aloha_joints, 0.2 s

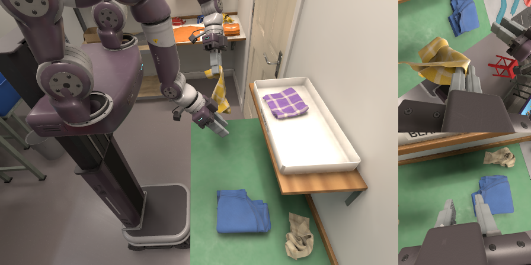R joints -20 7 70 100 30 -36 -10, 422 -127 1124, 63 -8 -77, -3 -100 8, 34. L joints 8 16 45 92 -123 -49 93, 418 95 1207, 2 -63 -77, -55 -65 52, 6. Torso joints 981. Base. Camera 371 -630 1653, -4 68 -73, 100 -2 -7
[0.133, 0.274, 0.787, 1.597, -2.155, -0.857, 1.620, 0.06, -0.351, 0.119, 1.216, 1.741, 0.522, -0.636, -0.176, 0.37, 0.981, 0.000, 0.000, 0.000]

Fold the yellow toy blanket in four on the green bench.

[0.125, 0.334, 0.719, 1.585, -2.226, -0.901, 1.822, 0.00, -0.270, 0.097, 1.321, 1.727, 0.275, -0.736, -0.098, 0.37, 0.981, 0.000, 0.000, 0.000]
